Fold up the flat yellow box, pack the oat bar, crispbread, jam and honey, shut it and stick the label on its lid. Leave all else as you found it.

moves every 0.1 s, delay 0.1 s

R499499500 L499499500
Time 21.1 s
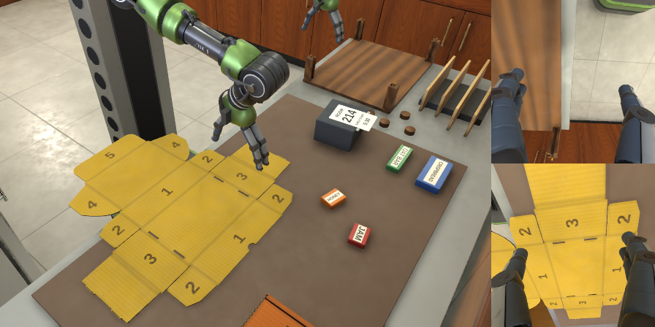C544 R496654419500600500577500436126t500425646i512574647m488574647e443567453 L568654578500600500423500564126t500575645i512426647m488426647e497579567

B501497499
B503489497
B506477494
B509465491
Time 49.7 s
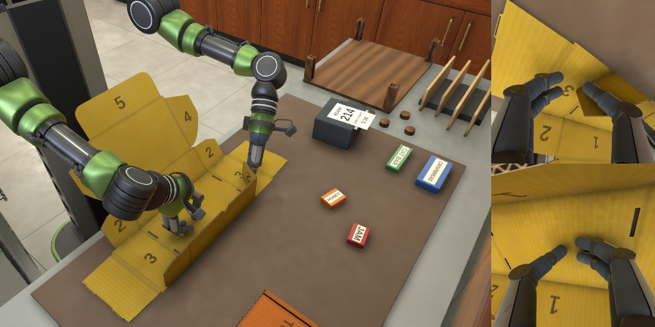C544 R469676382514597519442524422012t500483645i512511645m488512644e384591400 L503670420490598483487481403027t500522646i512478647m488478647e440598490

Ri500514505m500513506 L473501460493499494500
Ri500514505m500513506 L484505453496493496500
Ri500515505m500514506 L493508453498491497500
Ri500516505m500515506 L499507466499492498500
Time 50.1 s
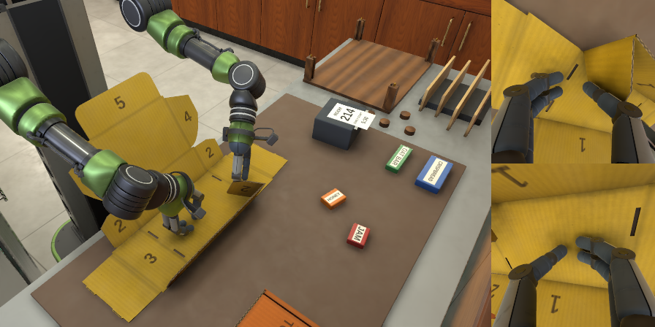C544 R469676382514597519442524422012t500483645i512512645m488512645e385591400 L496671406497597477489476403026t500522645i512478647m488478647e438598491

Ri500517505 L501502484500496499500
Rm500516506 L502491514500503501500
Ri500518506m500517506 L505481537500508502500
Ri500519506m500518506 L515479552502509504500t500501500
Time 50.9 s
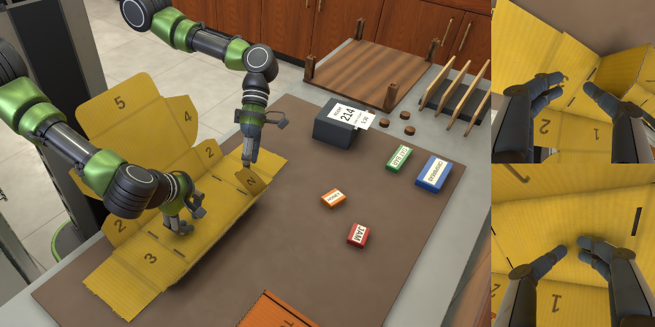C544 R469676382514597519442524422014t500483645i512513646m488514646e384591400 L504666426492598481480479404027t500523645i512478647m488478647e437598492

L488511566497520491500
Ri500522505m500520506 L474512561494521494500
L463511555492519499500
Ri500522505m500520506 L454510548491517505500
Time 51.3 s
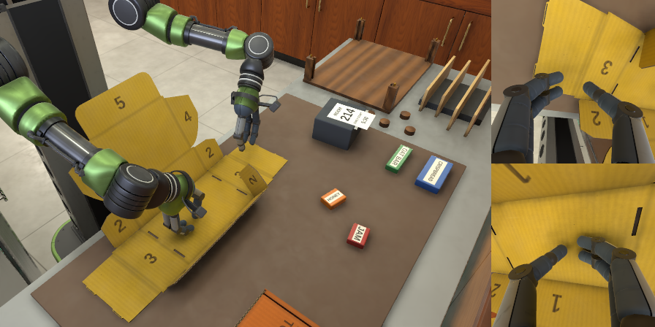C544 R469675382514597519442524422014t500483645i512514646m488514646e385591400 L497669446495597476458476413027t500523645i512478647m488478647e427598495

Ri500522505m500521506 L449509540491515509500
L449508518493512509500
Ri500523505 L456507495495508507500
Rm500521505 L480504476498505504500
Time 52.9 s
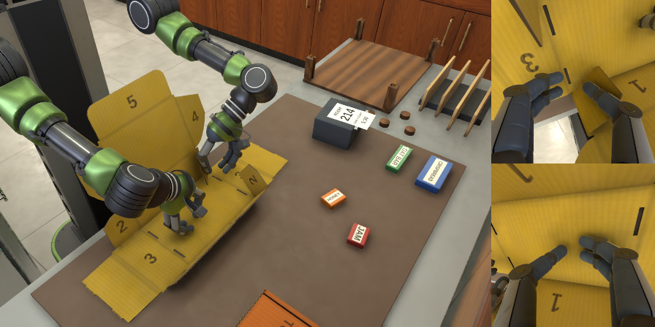C544 R470675383514597519442524422016t500483645i512516646m488516646e385591400 L479671418480597488415477453026t500522645i512478647m488478647e443598487

R493474486501505504500 L487502495502508498500t500501501
R490471465502514511500i500519504 L510492506498492502500
R487477444502523518500t500495500i500504499m500503499 L527482517495479506500
R480485431501528522500i500489496m500490496 L536479533493471508500t500501500
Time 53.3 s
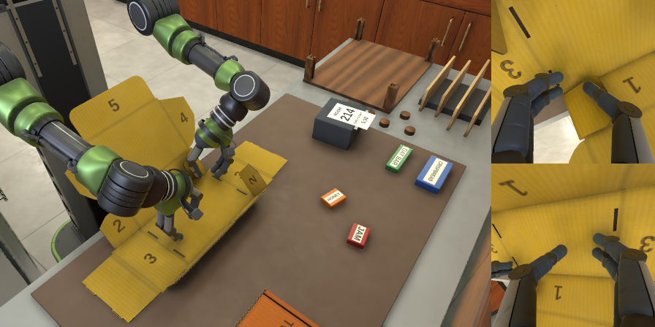C544 R467668373507598519431519430037t500482645i512537651m488536651e383591398 L480669418479597488415476452027t500523646i512478647m488478647e442598488

R474488427499529522500i500486496m500486496 L539482546493469507500
R468486427500529517500t500498500i500488497m500489497 L541491552497473503500
R466485428502530512500 L542495548500477499500t500495500i500505500m500505500
R474492428503531507500 L536490527499483493500t500494500i500506500
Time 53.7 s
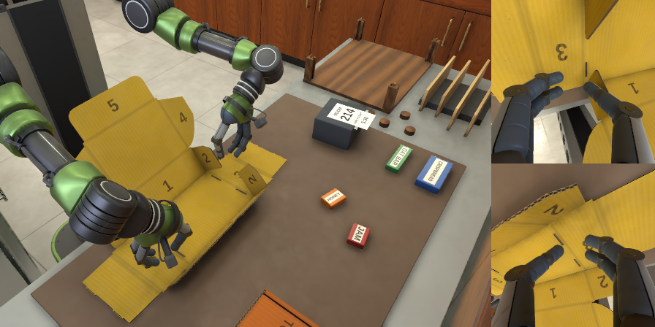C544 R458664349493597521409502458028t500478646i512523647m488522647e386587388 L493665433480595476436469430026t500522646i512479647m488479647e438598492

R487503430502529505500 L524481502495486487500t500498499i500502499m500501499
R501512443500519505500 L503469477489488481500t500493497i500506498m500506498
R509515460497507506500 L483462461485488478500t500498500i500501500m500502500
R508511480497499505500 L468462451484489478500
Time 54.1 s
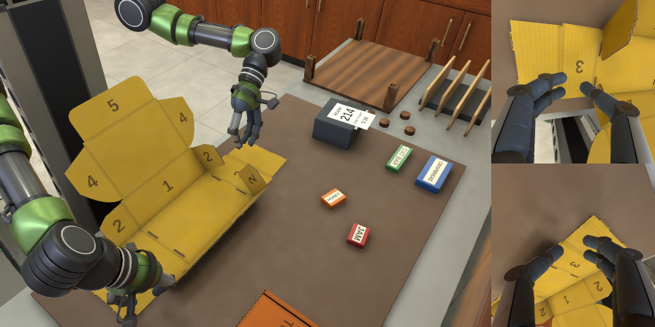C544 R456667329492597525402497482027t500478646i512522647m488522647e392577373 L498657429501594466443472423014t500516644i512485646m488484646e429598496

R504505493 L462469446487492482500
L463492443496499494500
L468519441507507508500
L476546445517510521500
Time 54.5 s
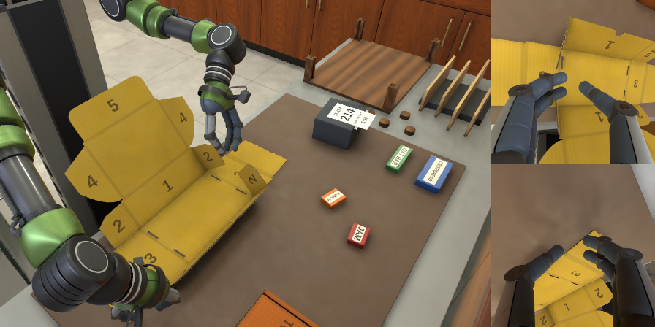C544 R457668327489597523402494480027t500478646i512522647m488522647e397572368 L487651411513591460443474422016t500517646i512484647m488484647e424597503

L483560453523509527500
L489549470519506522500
L493527485512503512500
hold
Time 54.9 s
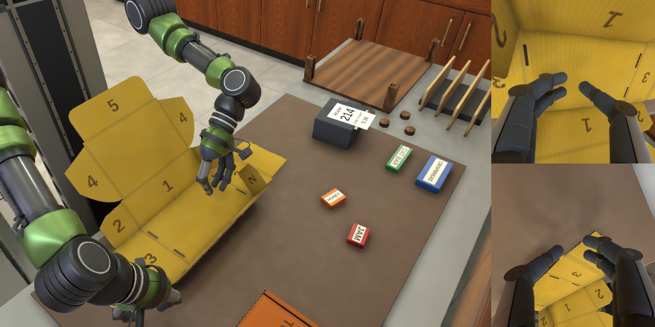C544 R458669326489597523402493480027t500478646i512522647m488522647e397572369 L482668399487597480443476422016t500517646i512484647m488484647e442598486

hold
hold
hold
hold
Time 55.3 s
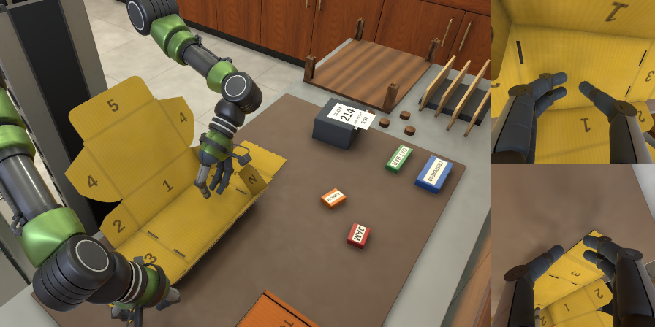C544 R457668327489597522402494480027t500478646i512522647m488522647e397572369 L481668399486597481442477422016t500517646i512484647m488484647e443598486

hold
R500499501 L501500500
R499498502
hold
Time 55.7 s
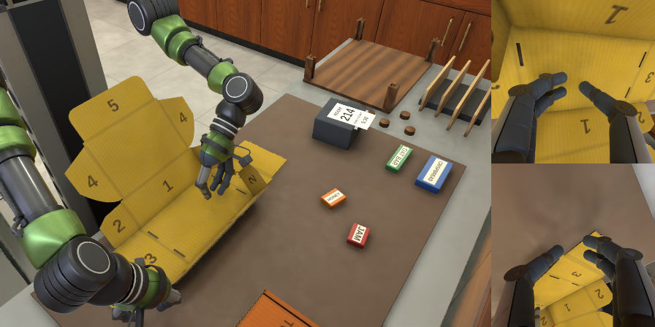C544 R457668326489597523402494480027t500478646i512522647m488522647e397572369 L482668399486597481442477422016t500517646i512484647m488484647e443598486

hold
hold
hold
L498512501499500501500
R501500504 L497524502
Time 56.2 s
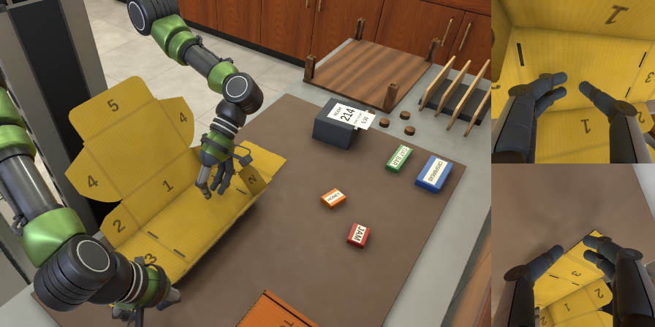C544 R457668327489597523402494480027t500478646i512522647m488522647e397572369 L482669399486597481442477422016t500517646i512484647m488484647e443598485

R510507516500500501500 L497530503
R519514529 L498525502
R518513538499499500500 L499515501
R511507539499498498500 L499511501
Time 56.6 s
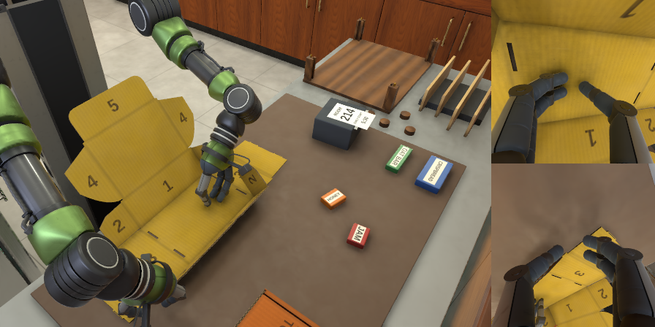C544 R461671332488597523402493480027t500478646i512522647m488522647e400571371 L481676399486597480443476422013t500517646i512486645m488486645e444597484

R495501537499495494500 Lm500496503
R479495533499492490500 Li500494504
R472494532498488485500 Li500492504m500492504
R474494532496485481500 Li500491505m500491505
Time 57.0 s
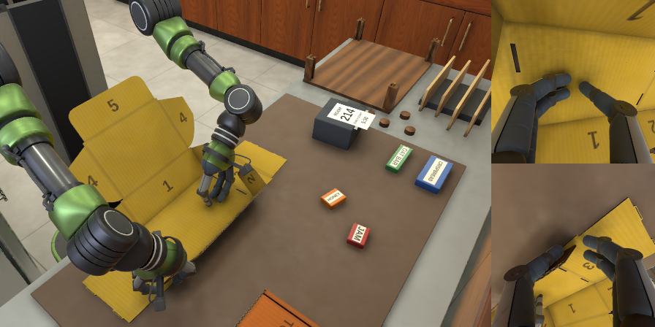C544 R460671344494598520403499474027t500478646i512522647m488522647e387586386 L482676400486597480443476422010t500517646i512489644m488489644e444597484

R486495534495484480500 Li500490505m500490505
R500496538494486480500 Li500490506m500490506
R515497540495492484500 Li500489505m500489505
R527499540496498488500 Li500489505m500489505
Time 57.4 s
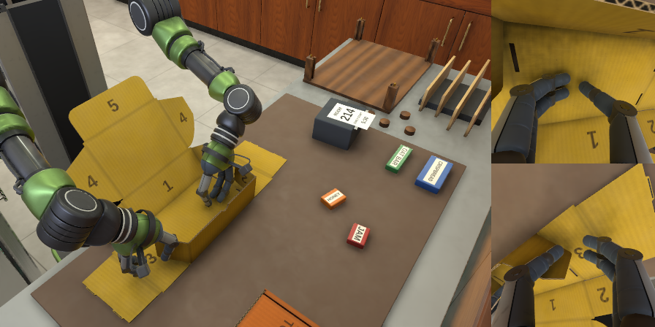C544 R456669355513598515411518458027t500478645i512522647m488522647e374594399 L481676400486597480443476422012t500517646i512488645m488488645e445597484

R537503533497504493500 Li500488505m500488505
R543508525497508496500
R538509515498509498500t500499500 Li500487506m500487506
Li500486506m500486506
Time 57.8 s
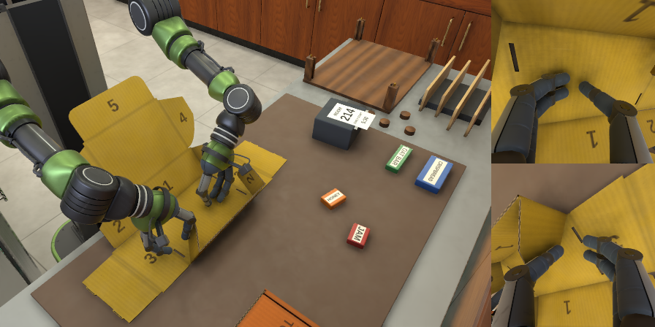C544 R468671366521597510411524461026t500479645i512522647m488522647e376594403 L481676399486597480443476422012t500517646i512487645m488487645e445597484

R499496497500500500500
R474484488502493501500 Li500485505m500485505
R460477474503491503500
R455479461504493506500 Li500484505m500484505
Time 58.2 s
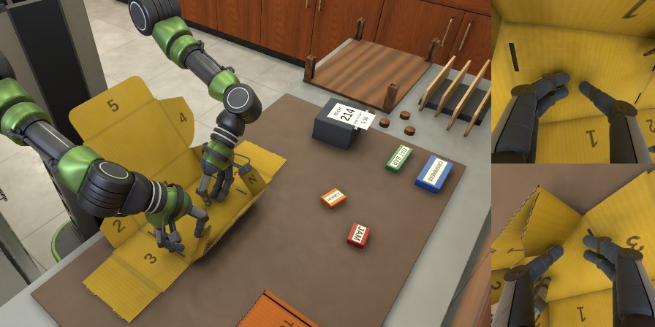C544 R467669365521597511411524460027t500478645i512522647m488522647e374595403 L481676399486597480443476422013t500517646i512487646m488487646e444597484

R453488457502493506500 Li500484505m500484505
R447498462499490504500 Li500483505m500483505
R440506476495485499500
R434511489492481495500 Li500483505m500483505
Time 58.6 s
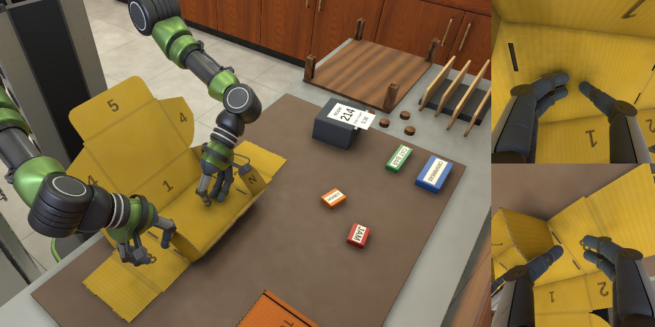C544 R450665353515598513415520452027t500477645i512522647m488522647e370595400 L481675399486597480443476422013t500517646i512486646m488486646e444597484

R433512503492481490500 Li500482505m500482505
R434512514493483487500
R437510526495486483500
R440509535497489481500 L499512501i500482505m500482505
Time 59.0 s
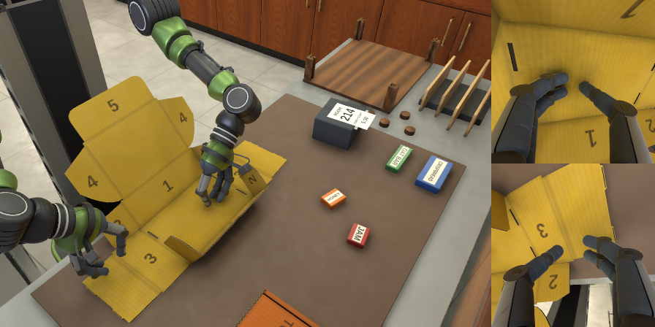C544 R428669353525596509429524434027t500477645i512522647m488522647e359598410 L481675399486597480443476422014t500517646i512485646m488485646e445597484

R457507543499492483500
R481506547500495487500
R508505535501497493500 Li500482505m500482505
R528503513502497498500 Li500482504m500482504
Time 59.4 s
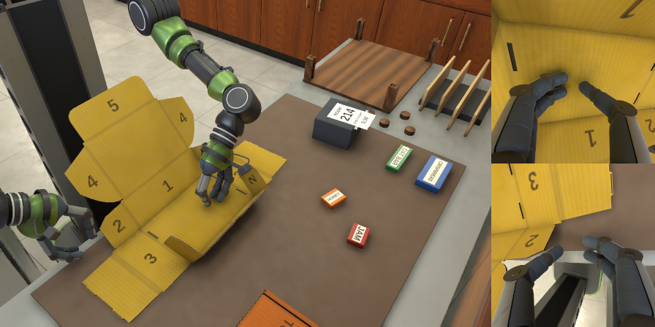C544 R415671367542590510441536427027t500477645i512522647m488522647e352598425 L481675399486597480443476422015t500517646i512485646m488485646e445597484

R541501490503497502500 Li500481504m500481504
R547500477504495504500
R550499478505492507500
R551497487505486511500
